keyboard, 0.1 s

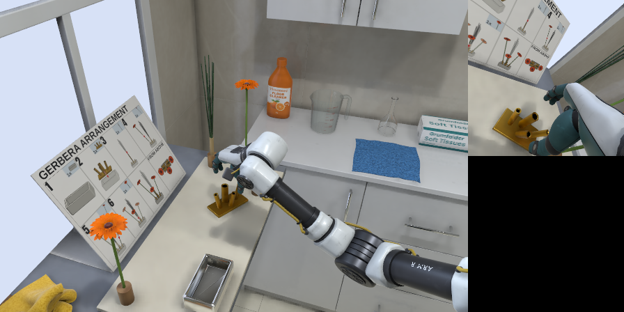R -16 646 827, -7 97 24, -65 -22 73, 80, tips 15 0 124, 24 94 125, 6 95 125, -10 40 66, -22 39 60. Base. Camera 759, 0 57 82, 100 0 0

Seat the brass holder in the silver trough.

> a1 f7 x6 thumb 0 5 -1 index 0 -6 1 middle 0 -5 0
